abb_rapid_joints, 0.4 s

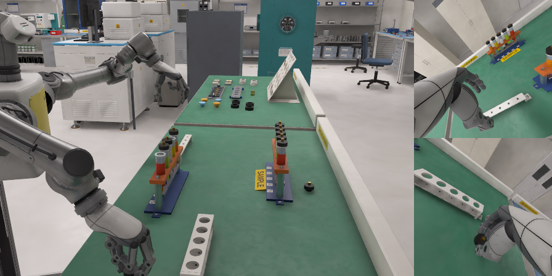R joints 36 131 -67 120 -103 26 -123, 379 -583 62, 0 0 -100, 87 -49 0, 24, tips 15 30 134, 25 69 135, 7 70 135, -11 44 63. L joints 67 67 -37 135 73 -92 62, 559 192 223, 0 0 -100, -96 27 0, 69, tips 12 -8 134, 26 -93 136, 7 -94 136, -11 -44 71. Torso joints 574. Base. Camera 397 -1249 567, 19 92 -33, 98 -21 0
T_ROB_R: MoveAbsJ [35.9,130.9,-67.5,119.5,-103.5,25.5,-123.3], vmax, fine, tool0;
T_ROB_R: g_MoveTo 23.8;
T_ROB_R: Set_thumb [15.2,29.7,133.7];
T_ROB_R: Set_index [25.4,69.5,135.1];
T_ROB_R: Set_middle [6.6,70.0,135.2];
T_ROB_R: Set_ring [-10.7,44.3,63.1];
T_ROB_L: MoveAbsJ [67.1,67.1,-36.9,135.0,73.2,-92.0,62.3], vmax, fine, tool0;
T_ROB_L: g_MoveTo 68.8;
T_ROB_L: Set_thumb [11.7,-8.5,134.2];
T_ROB_L: Set_index [26.1,-93.2,135.9];
T_ROB_L: Set_middle [7.0,-93.8,135.5];
T_ROB_L: Set_ring [-10.7,-43.6,71.1];
Set_torso [573.6];
Set_base [0.0,0.0,0.0];

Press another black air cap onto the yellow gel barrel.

T_ROB_R: MoveAbsJ [39.5,127.9,-52.9,128.8,-104.8,43.3,-113.4], vmax, fine, tool0;
T_ROB_R: g_MoveTo 9.3;
T_ROB_R: Set_thumb [16.2,50.7,127.7];
T_ROB_R: Set_index [23.9,59.4,132.1];
T_ROB_R: Set_middle [6.3,59.2,131.1];
T_ROB_R: Set_ring [-10.7,46.8,60.4];
T_ROB_L: g_MoveTo 68.7;
T_ROB_L: Set_thumb [11.7,-8.7,134.2];
T_ROB_L: Set_index [26.0,-92.9,135.6];
T_ROB_L: Set_middle [6.9,-93.1,135.4];
T_ROB_L: Set_ring [-10.8,-43.7,70.8];
